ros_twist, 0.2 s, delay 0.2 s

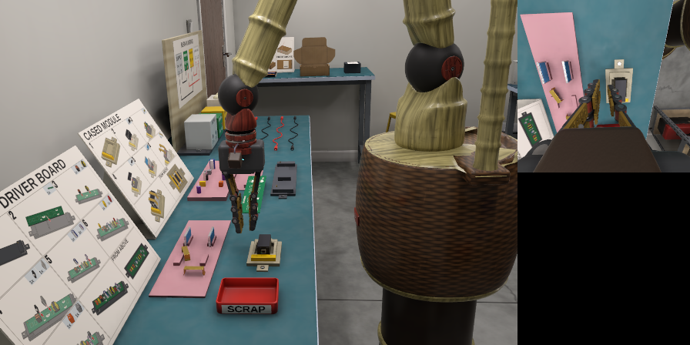R 472 183 894, 0 0 -100, -100 5 0, 15. Camera 394 1150 1339, 4 -94 -33, -100 -3 -4

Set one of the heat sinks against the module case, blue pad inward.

twist: {linear: {x: 0.135, y: -0.064, z: -0.001}, angular: {x: 0.00, y: -0.01, z: -0.02}}
gripper: {position: 0.015}
